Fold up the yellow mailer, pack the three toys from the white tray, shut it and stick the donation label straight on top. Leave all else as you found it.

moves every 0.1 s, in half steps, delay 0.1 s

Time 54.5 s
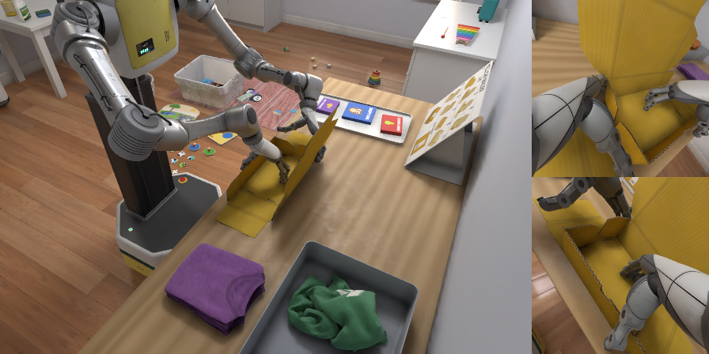C542 R499708488479598502597521492104t508480628i526612633m506615631r489615631e426624427 L525702513437564457428472564104t506539615i523355609m506357613r488356608e481674618

L484492478506486505500
L484496478502484500500i506506505
L482498478500484498500i506507505
L482500478500486498500i506507505
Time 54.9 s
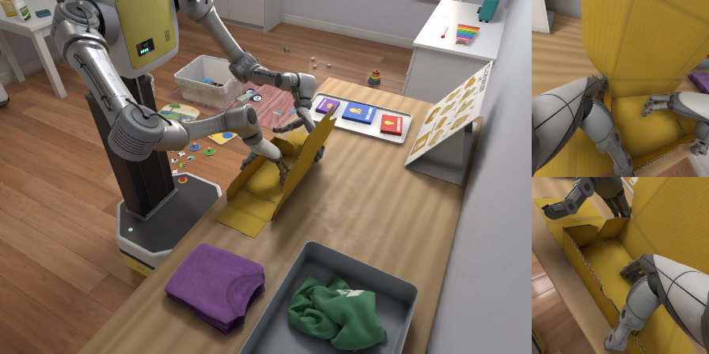C542 R499708487479598502597521492104t508480628i526612633m506616631r489615631e426624427 L523701509443563448419468549104t506539615i523356610m506356612r488356608e474679615

L485504483497492494500i507507505m501502500
L487508489495500490500
L489510493493506485500
L489510493493506485500
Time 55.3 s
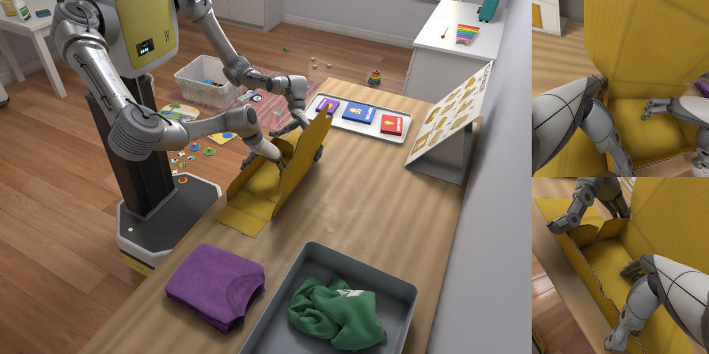C542 R499708487479598502597521492104t508480628i526612633m506616631r489615631e426624427 L522702508450565442414474545104t506539615i524357611m507357612r488356608e468682615

L491508493
L493506493499508494500m500501501
Li507505504
L493506491
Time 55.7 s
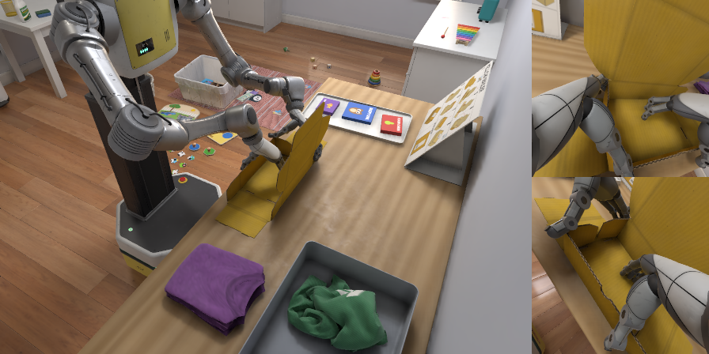C542 R499708487479598502597521492104t508480628i526613633m506616631r489615631e426624427 L521702508451565441414476545104t506540614i524358611m507357612r488356608e467682615

Li508505504
Li508506505
L491506493m500502501
L489506493i508506505
R492524495
R490508497
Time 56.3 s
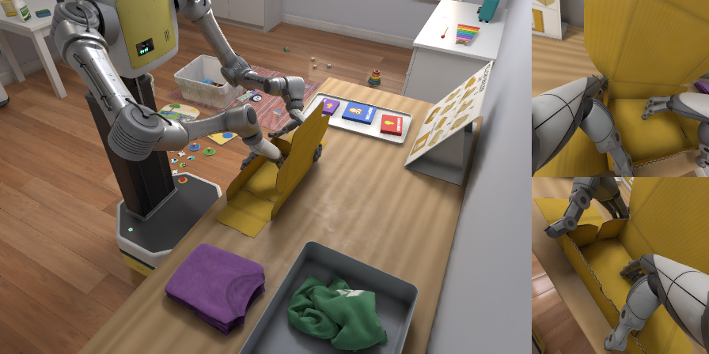C542 R499708487479598502597521491104t508480628i526613633m506616631r489615631e426624427 L521702508452565441414476545104t506540614i524357612m507357612r488356608e467682615

R488486497e516468499 Lm499502502
R488456495501498512500 Li507506504
R487428491501494508500m501502500 Lm499501501
R481408484501488506500i500503498m501504498r500508495 Li503502501m500499499
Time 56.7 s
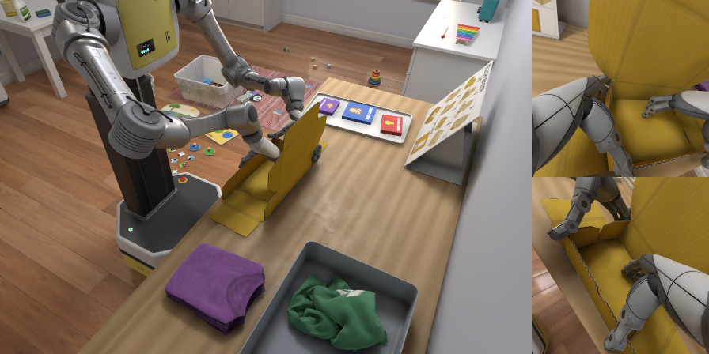C542 R497703486475597502596525492104t508480628i525619631m506619632r489615631e427617424 L521702507450565443415476546104t506540614i531362615m506359614r488356608e468682615

R476400476500484504500e481412466 Li501500500
R468412457500474500500 Li500499500
R461434442500468500500 Li498499499
R461460440502468498500 Lt500499501i497498499
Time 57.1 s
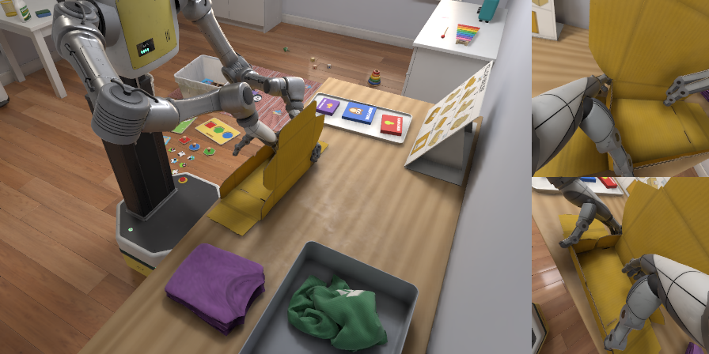C542 R492685479475597498596525506104t508481628i525622629m507623630r489623626e419601416 L520702507450565443415477547104t506540614i532361614m506358612r488356608e467682615

R467478447502472498500 Li497499499
R468488451500474498500 Li496498499
R470490453500474498500 Li496499499
R470492455500474498500 Li495499499
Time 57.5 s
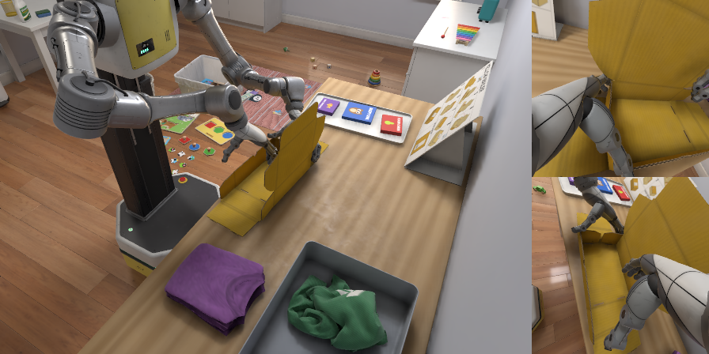C542 R486680469477597494594524524104t508481628i525622629m507623630r489623626e410596411 L520702507450566443415477548104t506540614i529359613m506358612r488356608e468682616

R467494459500476498500 Li496499499
R467496461500476500500e465468489
R467496463500476500500e469464491
R465500469500478500500 Li499501500
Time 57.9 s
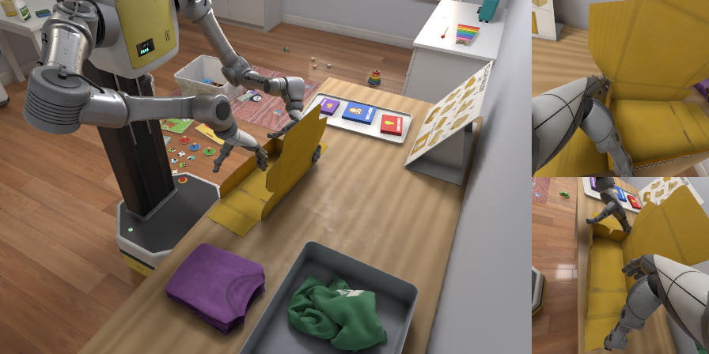C542 R479679459481598490587522544104t508481628i525622629m507623630r489623626e398588407 L520702507450566443415477548104t506540614i524357611m506358612r488356608e468682616

R460504476500480502500
R458508480498480504500 Li500501500
R457508482498478504500
R439518481496474504500 Li501501501
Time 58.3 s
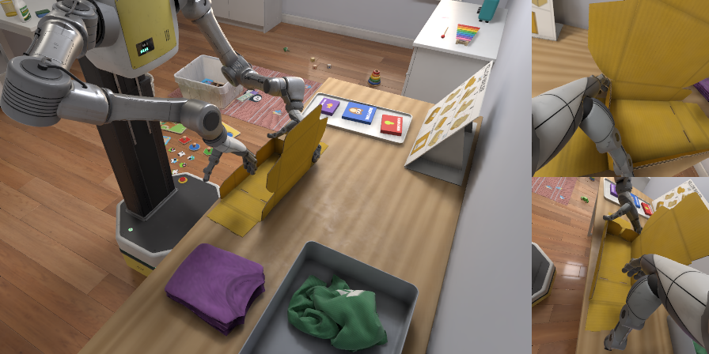C542 R472680454482597487581523555104t508481628i525622629m507623630r489623626e394585406 L520702507450566443415477548104t506540614i523357611m506358612r488356608e468681616

R419526483493468505500
R409530482493464507500 Li501501501
R409530482493464509500
R409530484493464509500
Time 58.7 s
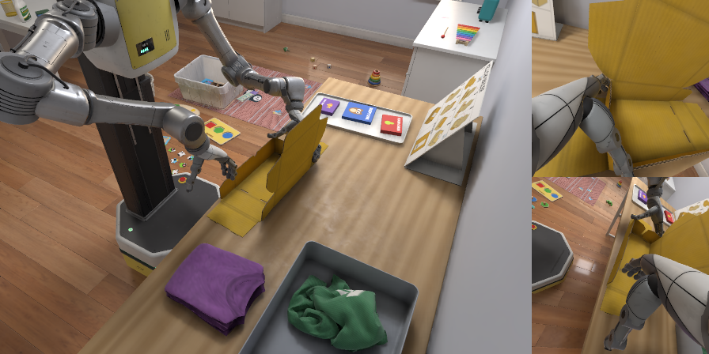C542 R457685449483596479566527570104t508481628i525622629m507623630r489623626e385583405 L520702507450566443415477548104t506540614i524357611m506358612r488356608e468681616

R415526486493466507500 Li501502501
R445516491495478506500
hold
L498508502
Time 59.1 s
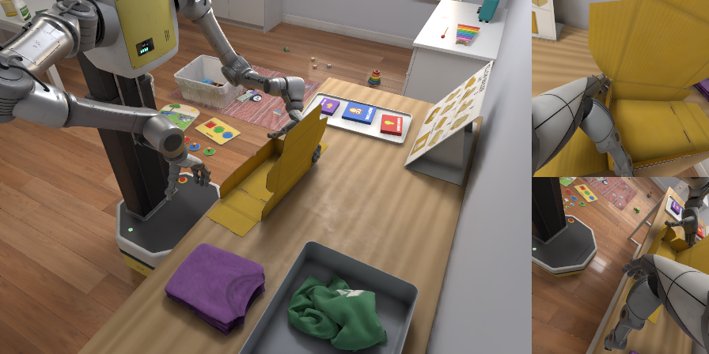C542 R440690445484594471546533582104t508481628i525622629m507623630r489623626e377582404 L520702507451566443415477548104t506540614i525358611m506358612r488356608e468681616

R502500502
Li500501502
hold
R498498504
hold
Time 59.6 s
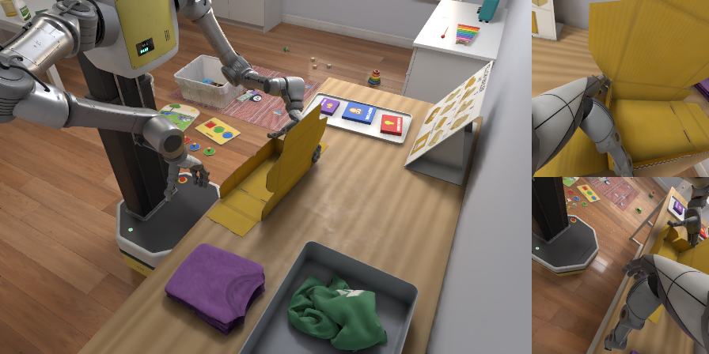C542 R440690445483594471546534582104t508481628i525622629m507623630r489623626e377582404 L520702507450566443415477547104t506540614i525357612m506358612r488356608e468681616

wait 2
Rt500503501i500502499
Rt503525508i501511494m499507499r500503499
Rt510564508i502518490m499520496r498510496 Li501502501
Rt516595492i503525482m498531490r495524488
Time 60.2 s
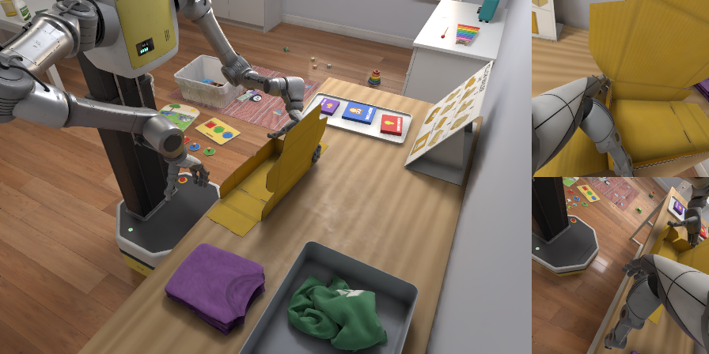C542 R440690445483594471546534582104t508486630i525625628m507624630r489623626e377582404 L520702507451566443415477547104t506540614i525357612m506358612r488356608e467682616

Rt519597470i502520484m498534483r494524486
Rt514568464i502513488m499523484r494520486 Lt500498502
Rt508533475i501507492r497511490
Rt503512489r498506494
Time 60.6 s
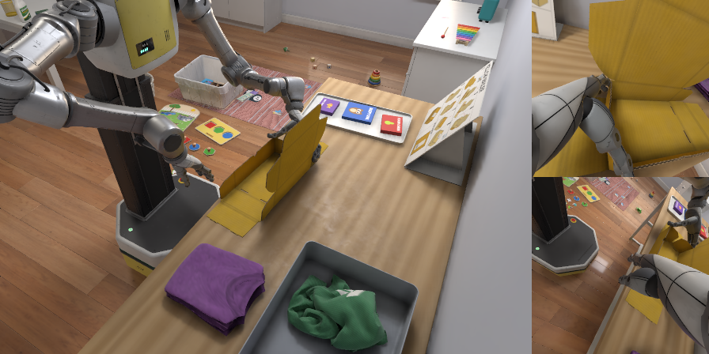C542 R440690445483594471546534582044t529598608i529652608m505664612r482652610e377582404 L520702507451566443415477547104t506540614i525358612m506358612r488356608e467681616

Rt501504496
R515492485498504500500
R542482454498512500500t500501499e522480504
R564492437500514500500t500500499
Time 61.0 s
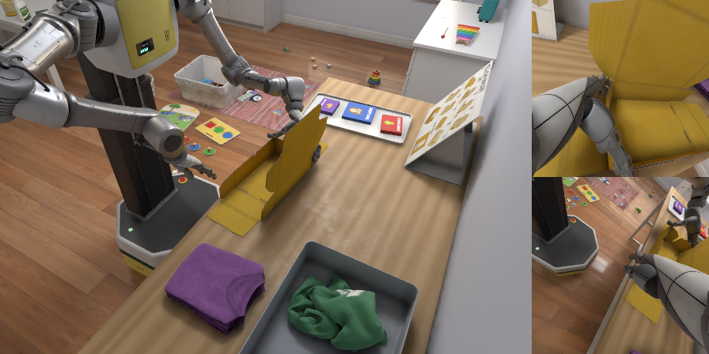C542 R442689443483594471548534581039t530605601i529654604m505665610r481656605e379581405 L520702507451566443415477547104t506540614i525358612m506358612r488356608e468682616

R571518446500512500500 Li500502501
R568550462498510500500
R564574476498506500500
R554576485498504500500 Li500501500
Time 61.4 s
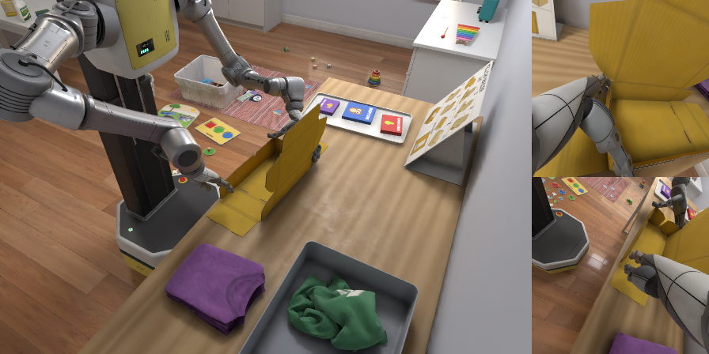C542 R456696432480594472555534576039t530604600i529654604m505665610r481656605e392587406 L520702507451566443415477547104t506540614i525358612m506358612r488356608e468682615

R533560493
R514540499e528526506
R504528502
R502522504 Li500500501
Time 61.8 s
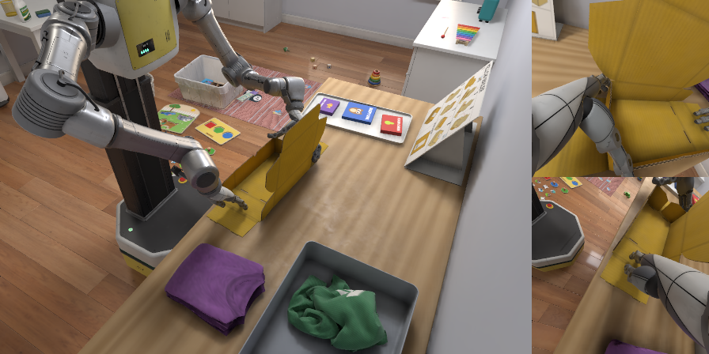C542 R463707431479594472556535575040t530604601i529654604m505665610r481656605e398593407 L520702507450566443415477547104t506540614i525359612m506358612r488356608e468682616

R500524504m499499501
R500524504m499499502 Li500500501
R500522504m499500501
Rm498500501
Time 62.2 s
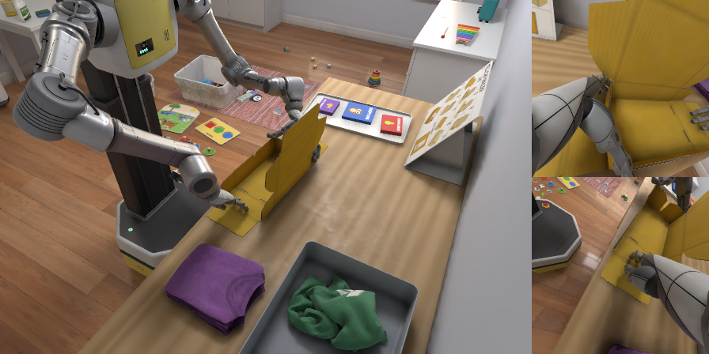C542 R463709431483595475557531576040t530604601i529654604m506666609r481656605e397595407 L520702507451566443415477548104t506540614i524357611m506358612r488356608e468682615

Rm497499502
R499514506491500511500 Li500502501
Rm496499501 Lm499505508r494505508
Rm496500499
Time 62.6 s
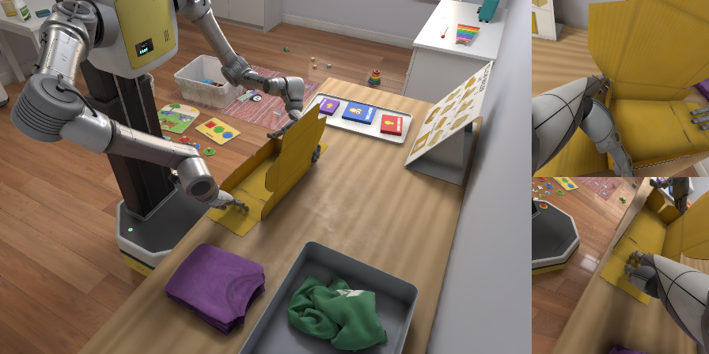C542 R463710431485596476558528577040t530604601i529654604m507665611r481656605e396595407 L520702507451566443415477548104t506540614i524357611m506358613r488356608e468682615

Lm499505508r496505508
Rm495500500 Lm500506508r499500502
Lm500506508r500497500
Lm500506508r500495498
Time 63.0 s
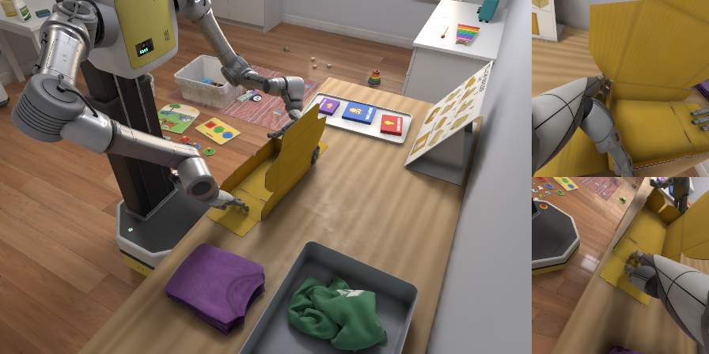C542 R463710431484596476558528577040t530604601i529654604m506665610r481656605e397595407 L520702507451566443415478547104t506540614i524358612m505359620r483360616e467682616

Rm495499502
hold
Rm495500501
Rm494500500
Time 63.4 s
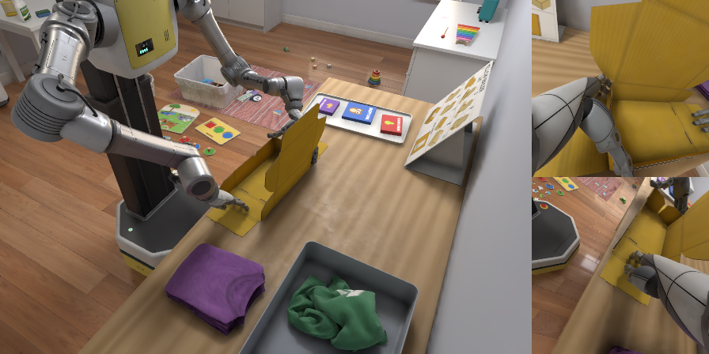C542 R463710431485596476557528577039t530604601i529654604m506665611r481656605e396595407 L520702508452566442414478546104t506539614i524358612m504358624r483356615e467682616

Rm494501499
Rm494496503
Rm494501498
hold
L494510495498508500500
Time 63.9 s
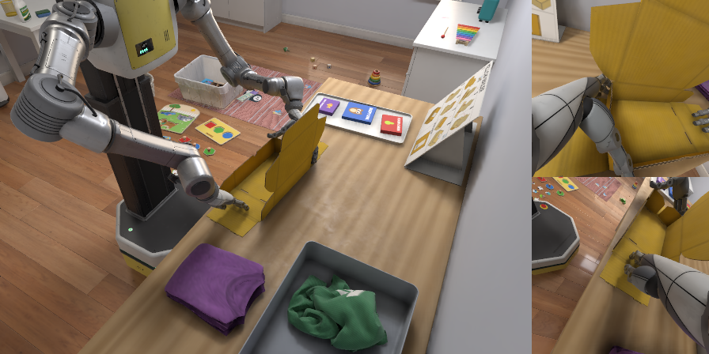C542 R463709431485596477557528577039t530604601i529654604m505664613r481656605e396595407 L520702508452566442414478546104t506539614i524358612m504358624r483356615e467682616

Rm494502496 L492510495498512500500
Rm494502496 L493510493498512500500
Rm494502495 L491510493498514502500
Rm494502495 L491510493498514500500m504501504r499495498
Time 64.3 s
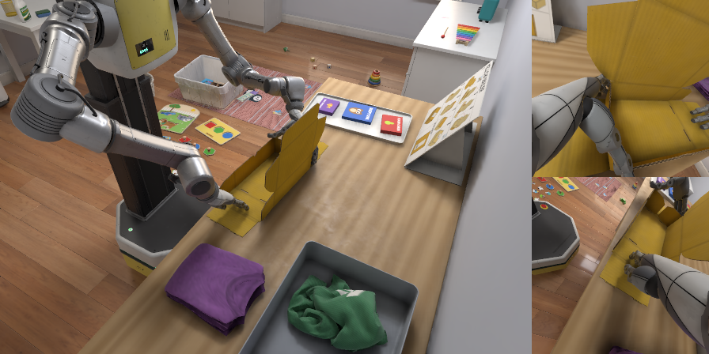C542 R463709431485596477557528577039t530604601i529654604m505664612r481656605e396595407 L520702507450566445416478550104t506539615i523358611m503356623r483356615e470681615

Rm494502495 L492508495496512500500m505505506
Rm494502494 Li503503503m506507507r499495497
Lt500499501i504504504m505505506r499494495
Rm494502494 Lm503503504
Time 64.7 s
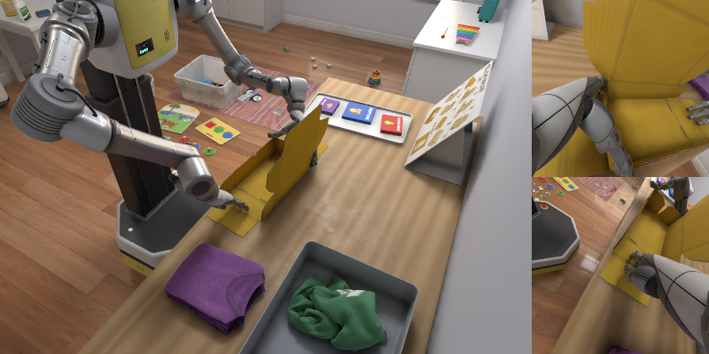C542 R463709431485596476557528577040t530604601i529654604m505665611r481656605e396595407 L520702507447565446418477553104t506539615i521356610m506354625r482351612e471681616

Rm495499499 Li503504503m501499501
Rm495500498 L490508497
Rm496500500 Li507506507m498511506
Lm498513507
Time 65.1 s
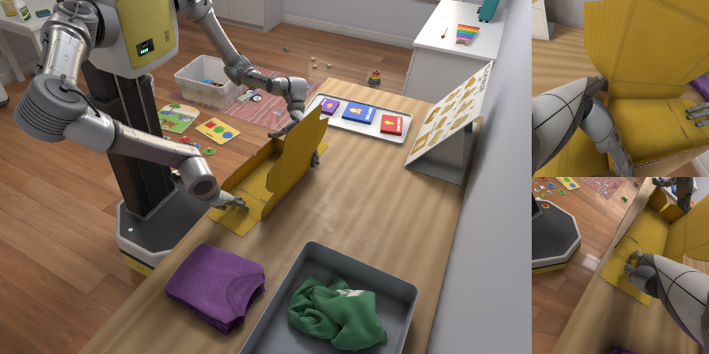C542 R463710431483595475557530577040t530604601i529654604m503667604r481656605e398595407 L520702507447565445418477552104t506539614i522357611m507351625r481346608e470681616

Rm497500503 Lm499512506
L490508495m500507504
Rm497498504
Rm498498504
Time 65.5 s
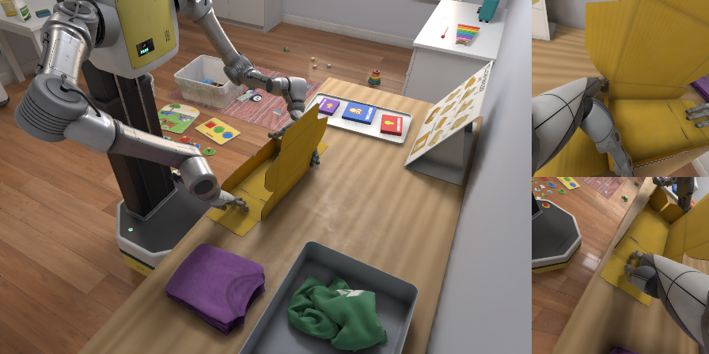C542 R463710431483595475557530577041t530604601i529654604m503669604r481656605e397595407 L520702507448565445417477552104t506539614i523357613m506356627r481346608e470681616

Rm498498504
Rm498498504
hold
Rm498497504
Rm498497505
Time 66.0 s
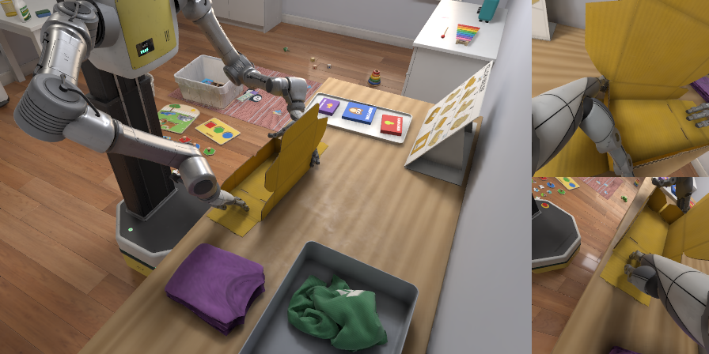C542 R464710431484595475557530577041t530604601i529654604m504668606r481656605e397595407 L520702507448565445417477552104t506539614i523357613m506356627r481346608e470681616

Rm499496505
Rm499495507
Rm499494508
L492508497500506496500
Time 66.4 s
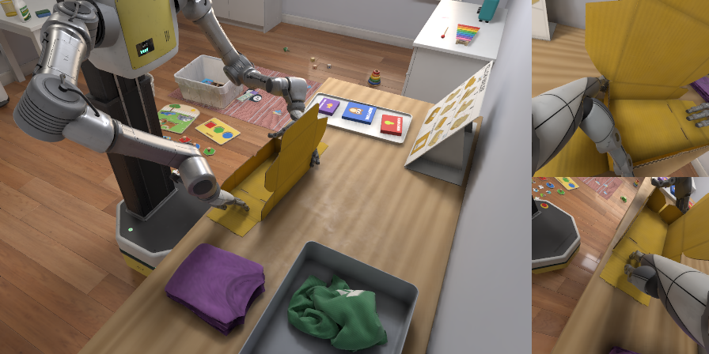C542 R464710431484596475557529577041t530604601i529654604m504668607r481656605e397595407 L520702507448565445417477552104t506539614i523357613m506356627r481346608e470681616

R498502504m498495506 L492508499500502496500
R497484506m498494506 L494508501498502498500
R482468498m499494506 L496508502498502498500
R455460482493498507500m499497503
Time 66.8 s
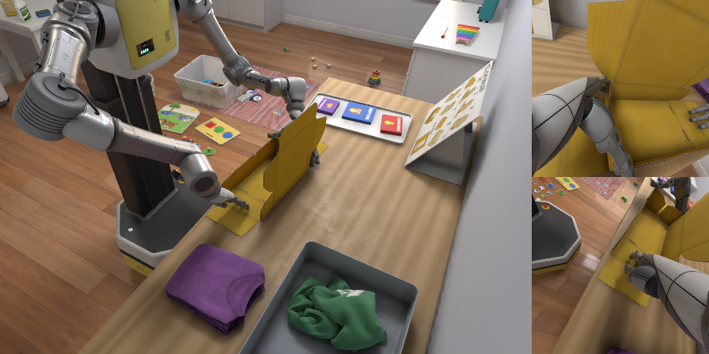C542 R464707432482595475557531576038t530604601i529654604m504662615r481656605e397594407 L520702507449565444416477550104t506540614i527360616m508357628r481346608e469681616

R428462480496496504500m501502497 Li502503503m498505503
R413472490498496504500m501506494 Li503503503m498507503
R410484518498496502500m502506493e440480495 Li503504504m498508504
R413498551 Lt500498502i503504504
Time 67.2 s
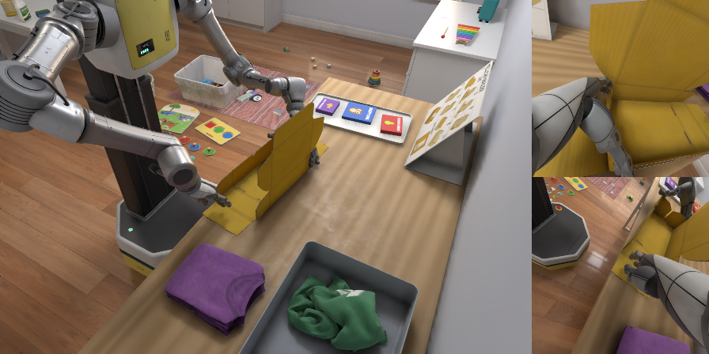C542 R446700429481594471554534577038t530604601i529654604m504662615r481656605e382586404 L520702507448565445417477551104t506540614i529362618m508359629r481346608e469681616

R426506570m501504495 Li503504504m499506503
R443510573m500504495
R474510570
R506512565
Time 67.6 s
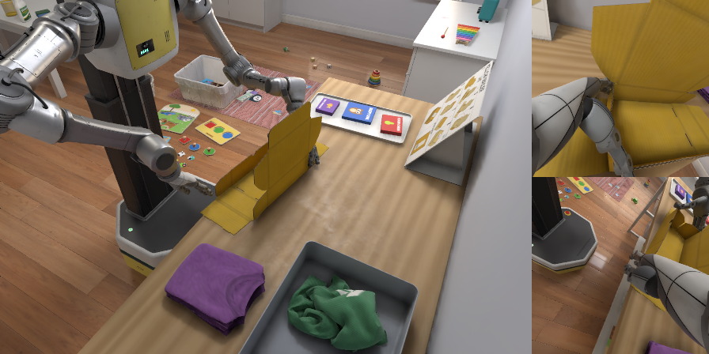C542 R434702443481594471554535577038t530604601i529654604m505662615r481656605e374590404 L520702507448565445417477551104t506539614i531363620m509361630r481346608e469681616

R520508548
R512504525 L498508504
R501500508
hold
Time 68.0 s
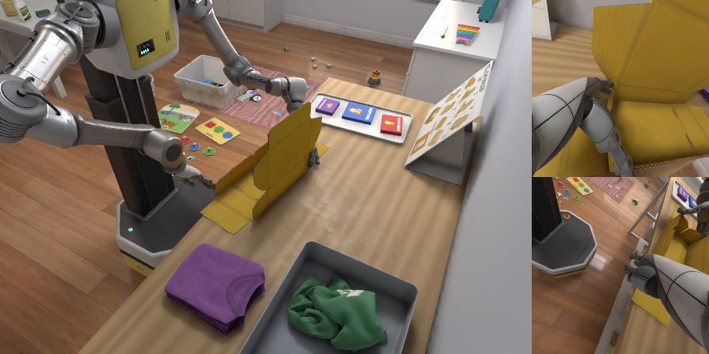C542 R437703450481594471553535577038t530604601i529654604m505662615r481656605e378594404 L520702507448565445417477551104t506539614i531363620m509361630r481346608e469681616

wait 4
R500498502
hold
hold
hold
L497508506498498498500
L499508508498494498500
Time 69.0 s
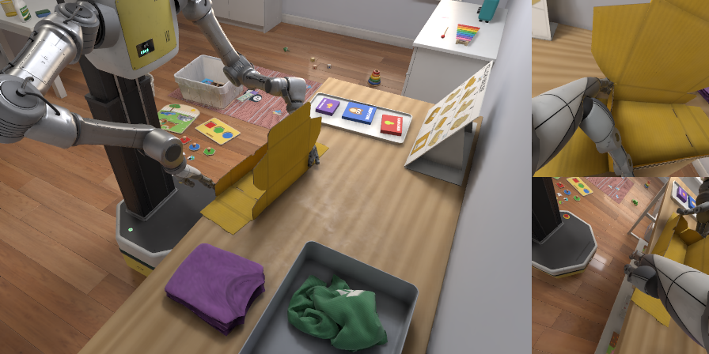C542 R437703449481594471553535577038t530604601i529654604m505662615r481656605e378594404 L520702507448565445417477551104t506539614i531363620m509361630r481346608e469681616

R504498498500498500500 L499508508498492496500
R507498495500496500500 L499508508498492496500
R509500493500494500500 L499508508498492498500
R509500493500494500500 L499508508498492498500
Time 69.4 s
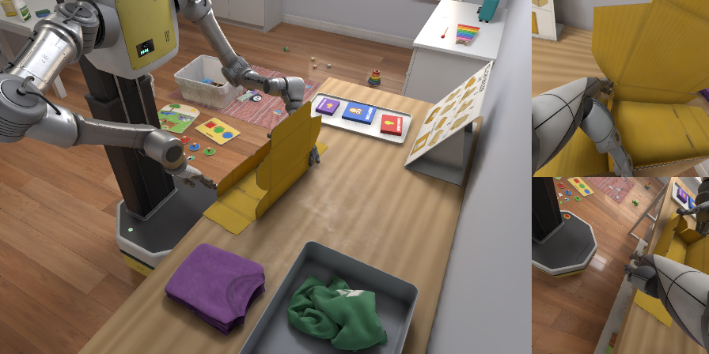C542 R438703449481594471552534578038t530604601i529654604m505662615r481656605e379593404 L520702507451566443415477547104t506540614i532363621m509361630r481346608e467682616

R509498493500494500500 L499508508498492496500
R509498493 L499508508496492496500
R509498491500496500500 L499508508496492496500
R509498493500494500500 L499508508498492498500
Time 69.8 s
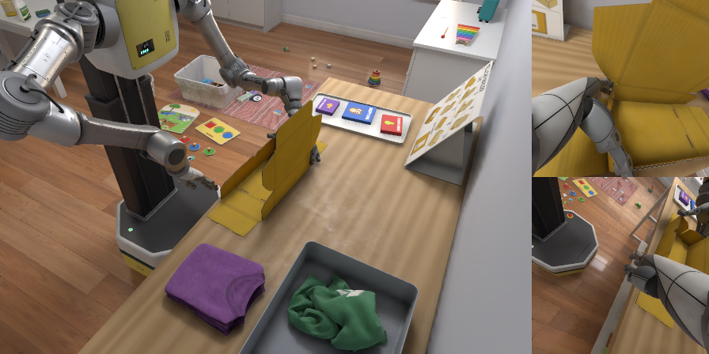C542 R440703447482594471549534580038t530604601i529654604m505662615r481656605e381592404 L521702508454565440412477542104t506540614i532364621m509361630r481346608e465684616

R506498497
hold
L498508504498498496500
hold
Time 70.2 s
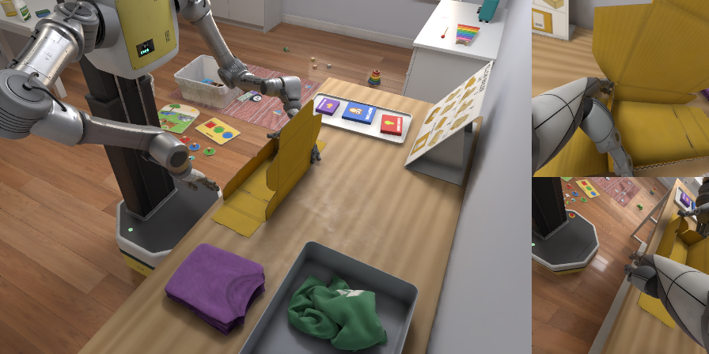C542 R441703445483594470547534581038t530604601i529654604m505662615r481656605e382591404 L521702508456565438411477539104t506540614i532364621m509361630r481346608e463684615

hold
R524504496500502500500
R551510492500504500500e550508506
R565512488e564502508
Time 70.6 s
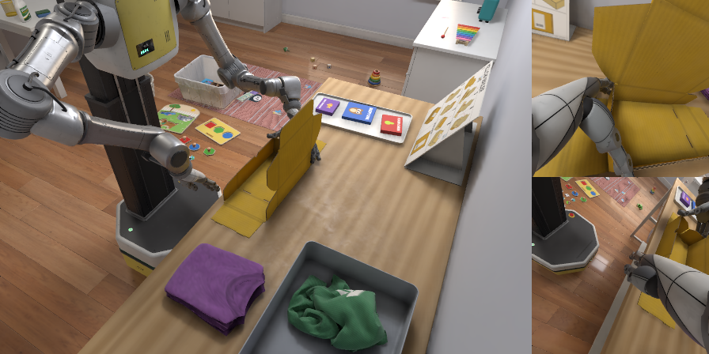C542 R444704445483594471548534581038t530604601i529654604m505662615r481656605e387592405 L521702509456565438411477539104t506540614i532364621m509361630r481346608e463684615

R566508482
R566504484498500500500
R569502490
R571500492r498500500
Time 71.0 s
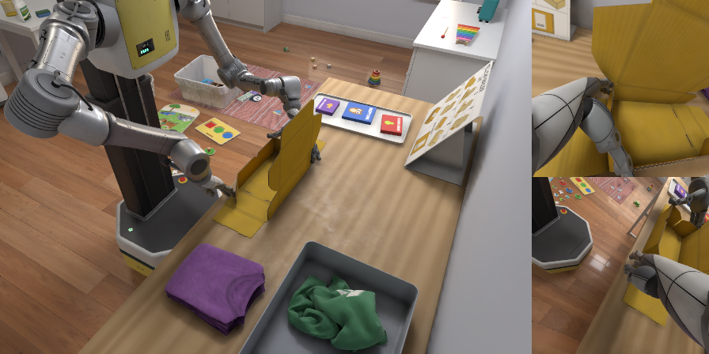C542 R456706441482594471548534581038t530604601i529654604m505662615r483656606e396592407 L521702509456565438411477538104t506540614i531363621m509361630r481346608e463684615

R571498496m500503496
R563500510500498500500r498501500
R558502527500496500500m499504495
R553504541498494500500r500500499
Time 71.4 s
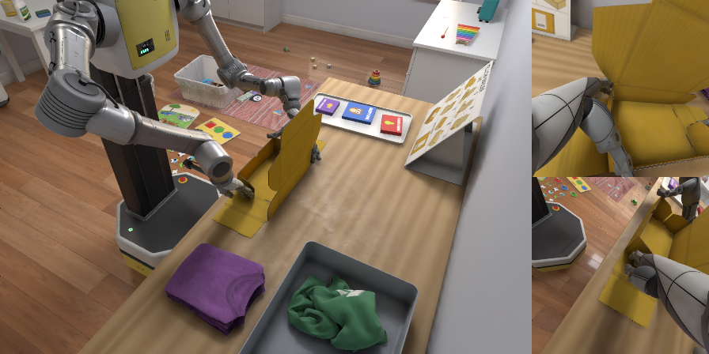C542 R472706442482594471547534581037t530604601i529654604m507660616r480657605e410595411 L521702509457565438411477538104t506540614i531363621m509361630r481346608e463684615

R546504550498492500500m497506492e554512525
R523500552498488500500i500502499m498505493e540504520
R500498550498484500500m498505492r500499500e525502512
R491498533498488500500m500505492r500499500e513500507
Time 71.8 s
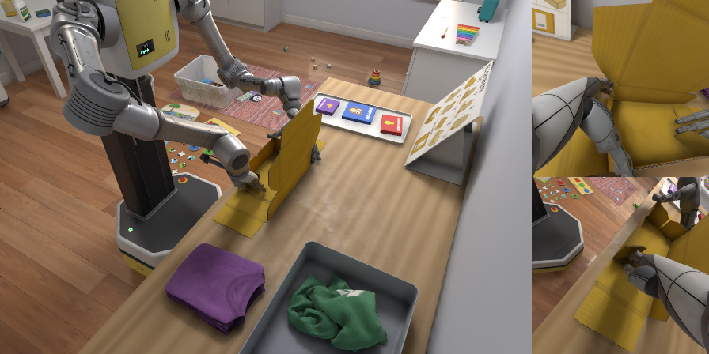C542 R480707450484594470543534584038t530604601i528654606m504663614r481654609e417596414 L521702509457565438411477538104t506540614i531363621m509361630r481346608e463684615

R492498505m500505492r500503495 Li502503502m498506502
R487496463500508500500i501501498m501505492 L498508502i503505503m498507503
R477494424500518500500i501502498m501502497 Li504505504m498506503
R460486406500520500500 Li503506504
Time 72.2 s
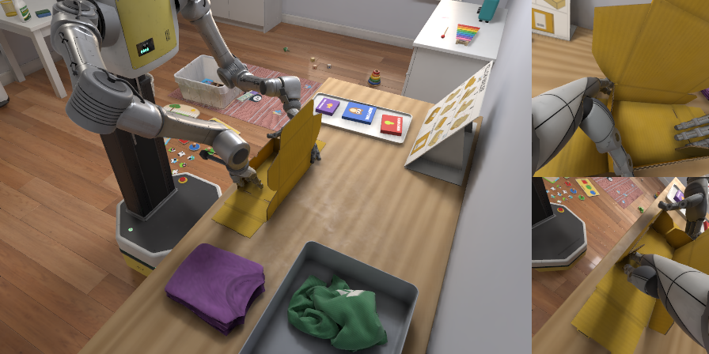C542 R478706451485594469540535585040t530604601i528655605m504666610r481652611e416596414 L521702509456565438411477539104t506540614i532364621m509362630r481346608e463684615

R452478405500516500500i500499500m501502498 Li503506504
R466472405500516500500i500498502m500502498e449474481 Lm497505502e494504501
R493470401500520500500i500499501
R524476408498522502500m500502497
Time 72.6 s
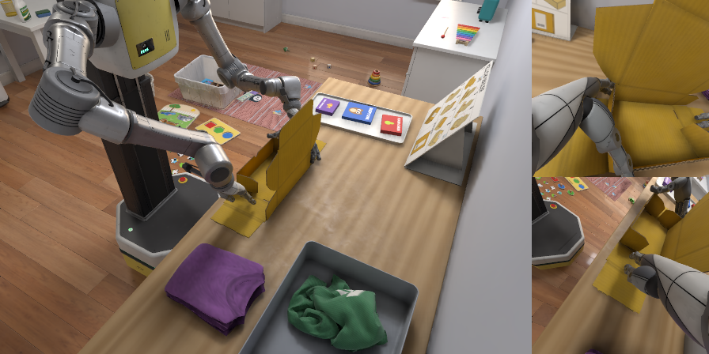C542 R470702428482594472552534578040t530604601i529655604m505666610r481653610e402590408 L521702509457565438411477538104t506540614i534364622m510362630r481346608e463684615

R549486418498522502500
R574500434498520502500m500500499
R588510456498516500500m500498502e574542529
R582520499498512500500e577534535
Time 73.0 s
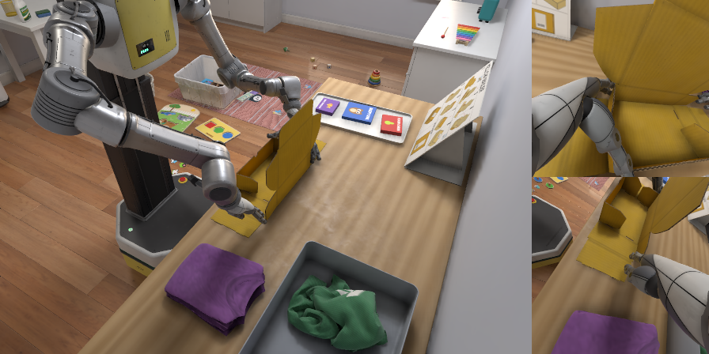C542 R482700412476594475563534569041t530604601i529655605m505667608r481653610e410596411 L521702509457565438411477538104t506540614i535365622m510363630r481346608e463684615

R561522536
R516520552
R475516550498498498500
R459510553500486498500
